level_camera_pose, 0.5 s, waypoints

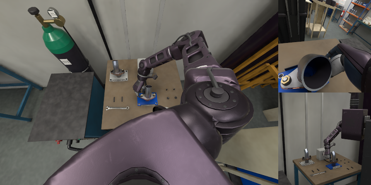R 16 643 269, 24 94 -25, -73 0 -68, 11, tips 10 23 104, 13 56 105, 6 37 55, -8 34 49, -18 34 45. Base. Head -32 66. Camera 735, 0 91 41, 100 0 0
R504661317524594475427500432011t500500500i500500500m500500500r500500500l500500500 B500500500 E500500

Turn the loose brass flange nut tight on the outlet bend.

R504658317525594477432500427012t502500501m500500505r500500506l500500503 E501500
